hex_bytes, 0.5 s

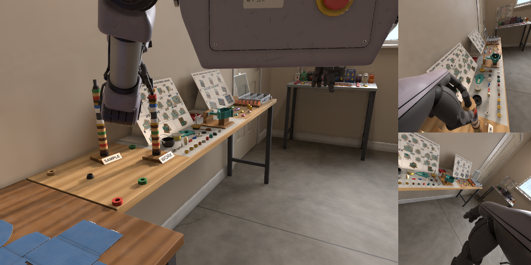R 409 140 934, 0 100 0, 0 0 100, 96, tips 15 -12 123, 26 105 124, 5 106 125, -16 106 122, -40 102 103. L -191 157 1085, 37 93 2, 18 -5 -98, 15, tips 15 -25 124, 22 -66 126, 5 -43 67, -12 -42 59, -27 -39 54. Base. Camera 445, -1 30 95, 100 2 0

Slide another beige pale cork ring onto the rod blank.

8008008008008008000008008008008008008008008008008008008008008008007B47FD86E800800800E1C7F583D80D8017D180E800800800800800800800800800800800800
